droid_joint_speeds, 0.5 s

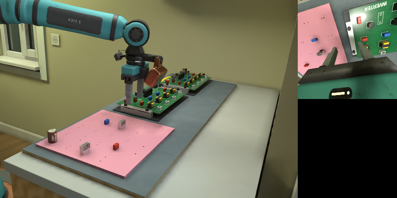R joints -18 2 97 0 81 26, 645 189 87, 0 1 -100, 15 99 1, 65. Camera 975 -674 409, -29 90 -33, 95 32 5

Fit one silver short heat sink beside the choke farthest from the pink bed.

[0.29, -0.04, 0.09, 0.00, -0.05, -0.29, 0.41]
